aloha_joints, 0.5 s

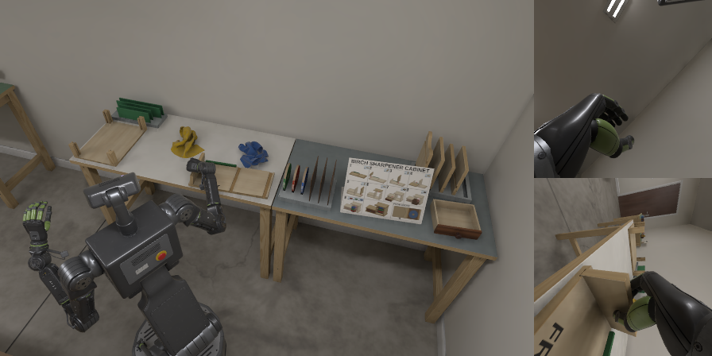R joints -2 29 42 103 -128 65 100, 438 -563 68, 47 -52 -71, 80 59 11, 13, tips 16 32 124, 23 60 125, 6 60 125, -10 43 56, -22 42 51. L joints 2 12 12 130 -43 34 94, 398 172 375, 68 -69 25, 19 -17 -97, 28, tips 15 -25 124, 22 -69 125, 4 -69 125, -13 -69 122, -28 -71 110. Torso joints 460. Base. Camera -903 212 1528, 49 -50 -71, -70 -71 1
[0.035, 0.202, 0.210, 2.267, -0.751, 0.585, 1.634, 0.30, 0.015, -0.025, 0.124, 0.022, -0.069, 0.125, 0.004, -0.069, 0.125, -0.013, -0.069, 0.122, -0.028, -0.071, 0.110, -0.036, 0.515, 0.729, 1.801, -2.228, 1.133, 1.753, 0.14, 0.016, 0.032, 0.124, 0.023, 0.060, 0.125, 0.006, 0.060, 0.125, -0.010, 0.043, 0.056, -0.022, 0.042, 0.051, 0.460, 0.000, 0.000, 0.000]

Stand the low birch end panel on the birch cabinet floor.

[0.035, 0.202, 0.210, 2.267, -0.751, 0.584, 1.634, 0.29, 0.015, -0.025, 0.124, 0.022, -0.069, 0.125, 0.004, -0.069, 0.125, -0.013, -0.069, 0.122, -0.028, -0.071, 0.110, -0.010, 0.546, 0.660, 1.807, -2.326, 1.174, 1.805, 0.00, 0.016, 0.045, 0.120, 0.022, 0.051, 0.122, 0.005, 0.056, 0.124, -0.011, 0.042, 0.056, -0.021, 0.041, 0.051, 0.460, 0.000, 0.000, 0.000]
